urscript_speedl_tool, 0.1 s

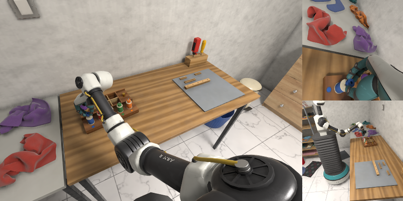R -302 550 466, -2 100 -1, -100 -2 5, 13, tips 15 32 124, 24 59 126, 6 61 125, -10 43 56, -22 42 51. Base. Head -37 43. Camera 1453, 1 70 71, 100 -2 0

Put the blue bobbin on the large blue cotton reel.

speedl(in_tool([-0.002, -0.002, 0.038, 0.00, 0.00, 0.00]), a=5)
rq_move(254)
set_thumb([0.000, 0.000, 0.000])
set_index([0.000, 0.000, 0.000])
set_middle([0.000, 0.000, 0.000])
set_ring([0.000, 0.000, 0.000])
set_little([0.000, 0.000, 0.000])
set_base([0.000, 0.000, 0.00])
set_head([0.00, 0.00])
